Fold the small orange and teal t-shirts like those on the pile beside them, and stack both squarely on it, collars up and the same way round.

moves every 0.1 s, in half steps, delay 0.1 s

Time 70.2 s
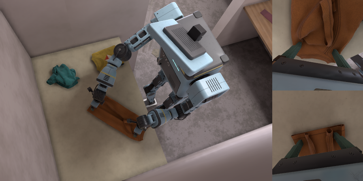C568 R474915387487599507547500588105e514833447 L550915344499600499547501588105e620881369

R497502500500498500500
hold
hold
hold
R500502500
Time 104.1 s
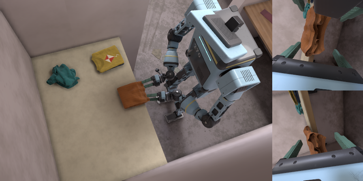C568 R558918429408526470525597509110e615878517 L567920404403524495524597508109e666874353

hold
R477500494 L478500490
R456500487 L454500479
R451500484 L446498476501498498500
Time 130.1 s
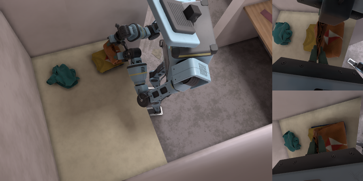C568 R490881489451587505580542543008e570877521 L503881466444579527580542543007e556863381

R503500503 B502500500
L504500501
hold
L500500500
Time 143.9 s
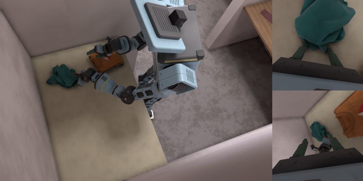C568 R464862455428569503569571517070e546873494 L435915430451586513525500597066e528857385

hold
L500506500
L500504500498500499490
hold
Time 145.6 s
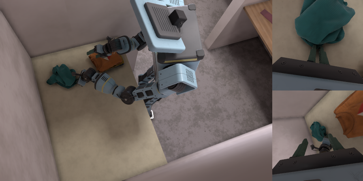C568 R464862455428569503569571517070e546873494 L435915430451586513525500597009e528857384

L499504502498500499495
hold
hold
L499506502
hold
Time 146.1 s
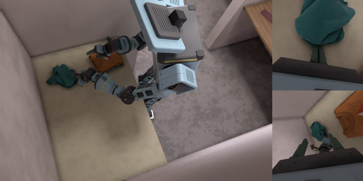C568 R464862455428569503569571517070e546873494 L435915430451586512525501597003e528857384

hold
hold
L499504502
hold
hold
hold
L499506502
hold
hold
hold
hold
L499504502
hold
hold
hold
L499506502
hold
hold
hold
hold
L499504502
hold
hold
L499506502
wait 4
L499504502
hold
hold
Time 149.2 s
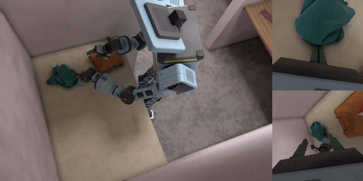C568 R464862455428569503569571517070e546873494 L435915430451586512525501597003e528857384

L499506502
hold
hold
hold
hold
L499504502
hold
hold
L499506502
hold
hold
hold
hold
L499504502
hold
hold
L499506502
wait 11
L499490496501498503500
L498474489504496506500
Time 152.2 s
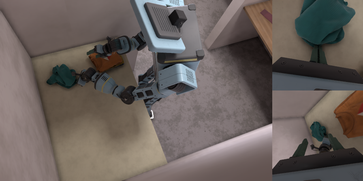C568 R464862455428569503569571517070e546873494 L435915430451586512525500597003e529858384

L495462483503494510500
L500460483501494509500
L502460482501496509500
L500458483503496510500
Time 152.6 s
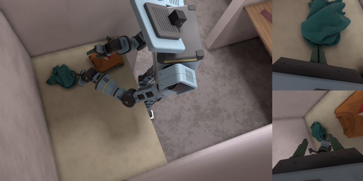C568 R464861455428569503568571517070e546873494 L435908427446583512522500598003e531859380

L500456481504496508500
L503454480504496508500
L503452478501494509500
L505450479500494511500
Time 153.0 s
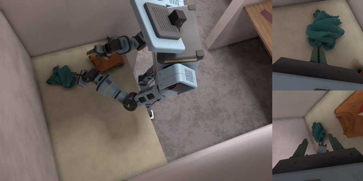C568 R464862455428569503569571517070e546873494 L435898422440579512519499598003e533861374

L503446478500494511500
L504444476500492511500
L504442476500492511500
L507442475500494511500
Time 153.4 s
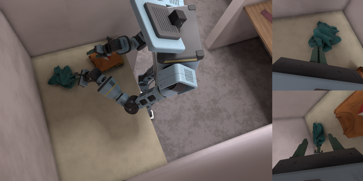C568 R464862455428569503569571517070e546873494 L436886417433574509514500599003e535861369

L507440473500494511500e504496470
L507438473500494513500
L508434471500494513500
L510432472502494511500
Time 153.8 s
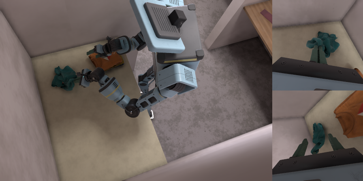C568 R464862455428569503569571517070e546874494 L438871411426567506509501600003e536861362

L511432470502492511500
L513430469500492511500
L513428469500494511500
L512424466500494511500
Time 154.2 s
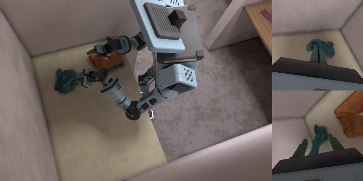C568 R464862455428569503569571517070e546873494 L441855404420560502503500600003e536859358

L512424466500492511500
L514420465500492511500e491478478
L516418465500494511500e490476475
L516422465500494511500e488476479
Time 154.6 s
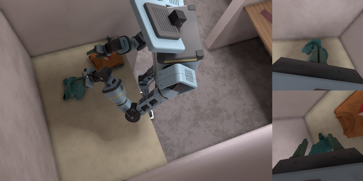C568 R464862455428569503569571517070e546873494 L443840397416555499499500600003e535856355

L509454480
hold
L498500499
hold
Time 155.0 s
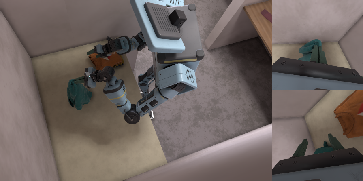C568 R464862455428569503569571517070e546873494 L445829393414551497496499600003e533852352

hold
hold
hold
hold
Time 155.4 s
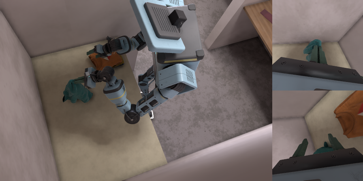C568 R464862455428569503569571517070e546873494 L445829392414551497496499600003e533853352

hold
hold
hold
hold
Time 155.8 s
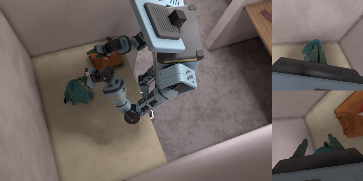C568 R464862455428569503569571517070e546873494 L445830392414551497496499600003e533853352

hold
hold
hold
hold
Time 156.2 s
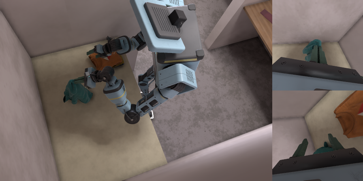C568 R464862455428569503569571517070e546873494 L445830392414551497496499600003e533853352

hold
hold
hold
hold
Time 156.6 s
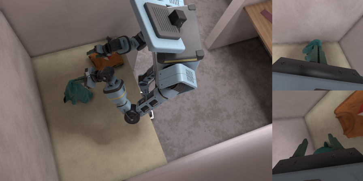C568 R464862455428569503569571517070e546873494 L445830392414551497496499600003e533853352

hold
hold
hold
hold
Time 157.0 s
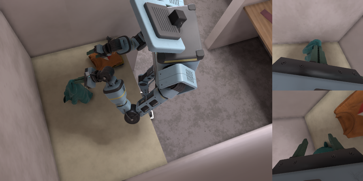C568 R464862455428569503569571517070e546873494 L445830392414551497496499600003e533853352

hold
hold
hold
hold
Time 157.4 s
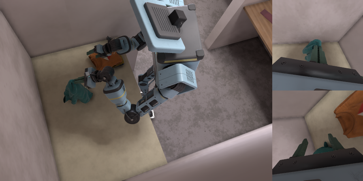C568 R464862455428569503569571517070e546873494 L445830392414551497496499600003e533853352

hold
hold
B498501502
B491506510
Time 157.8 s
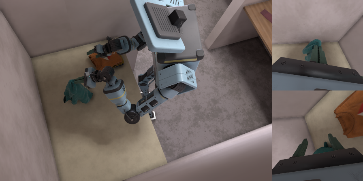C568 R464862455428569503569571517070e546873494 L445830392414551497496499600003e533853352

B478513522
B466520534
L513494494501500503500 B457526544
B453528548
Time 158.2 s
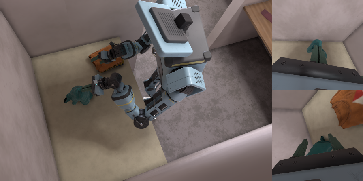C568 R477862437428569496567571523070e555873483 L465830373414551489487499599003e556853341

B453527547
B460523540
B470517530
L493502503 B484510517
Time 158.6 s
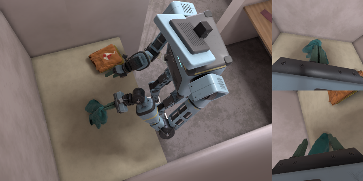C568 R499861415429569487563571531070e570873471 L495829349416550479475499597003e589853329

hold
hold
hold
hold
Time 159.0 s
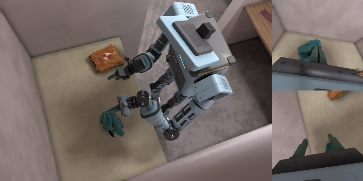C568 R499862414429569487563571532070e571873470 L495830348417551478474499596003e591853329

hold
hold
hold
hold
